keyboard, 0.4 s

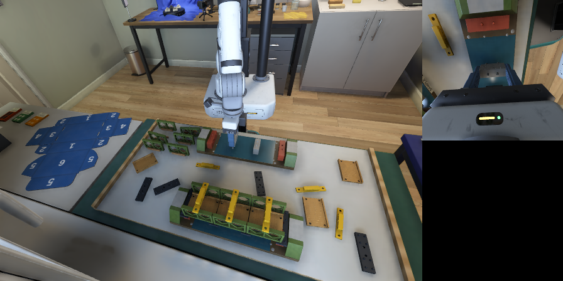R 34 531 524, 1 100 0, 30 -1 95, 54. Camera 599, -7 72 70, 100 10 0

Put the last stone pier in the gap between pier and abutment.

> f7 s1 e1 x8
